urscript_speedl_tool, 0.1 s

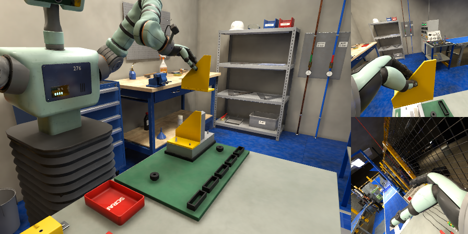R -286 -122 461, 100 8 2, 2 2 -100, 81, tips 13 -10 103, 18 89 104, 3 90 105. L 72 64 784, 65 75 -14, -38 16 -91, 0, tips 12 -33 104, 18 -45 106, 4 -46 105. Base. Camera 401, 0 30 95, 100 0 0

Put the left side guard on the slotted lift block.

speedl(in_tool([0.000, 0.000, 0.000, 0.00, 0.00, 0.00]), a=5) # right
rq_move(0) # right
set_thumb([0.000, 0.000, 0.000]) # right
set_index([0.000, 0.000, 0.000]) # right
set_middle([0.000, 0.000, 0.000]) # right
speedl(in_tool([-0.142, -0.114, 0.159, 0.00, 0.00, 0.00]), a=5) # left
rq_move(255) # left
set_thumb([0.000, 0.000, 0.000]) # left
set_index([0.000, 0.000, 0.000]) # left
set_middle([0.000, 0.000, 0.000]) # left
set_base([0.000, 0.000, 0.00])
